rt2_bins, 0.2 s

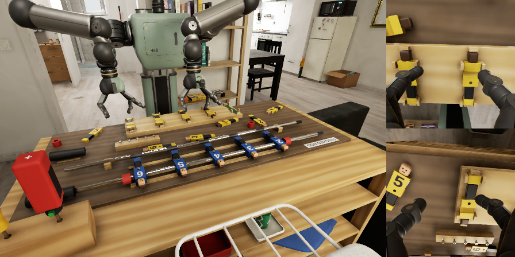R 412 -279 90, 3 2 -100, -16 99 1, 69, tips 0 -44 145, 23 98 133, 0 43 146, -23 103 129. L 479 39 88, 11 0 -99, -6 -100 -1, 77, tips 0 48 145, 23 -102 130, 0 -46 146, -23 -102 130. Base. Camera 1250 -247 424, -83 29 -47, 34 94 -2

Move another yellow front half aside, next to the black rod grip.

0 129 107 130 127 129 147 113 128 128 128 128 129 127 128 128 128 128 128 128 134 138 129 127 119 197 100 128 128 128 128 128 128 128 128 128 128 128 128 128 128 128
